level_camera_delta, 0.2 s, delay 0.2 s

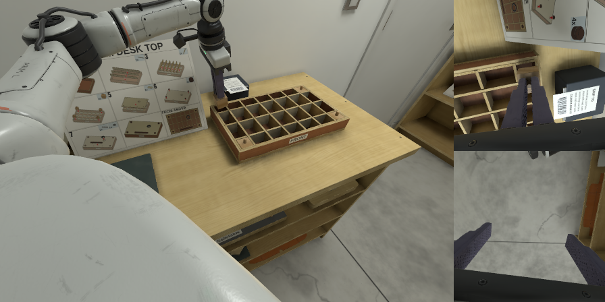R 451 305 -125, 0 100 0, -28 0 96, 128. L -24 344 606, 8 97 21, -40 -16 90, 8. Base. Head 41 46. Camera 467, 0 72 69, 100 0 0

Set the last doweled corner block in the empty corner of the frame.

L498510499500500501492 B500500500
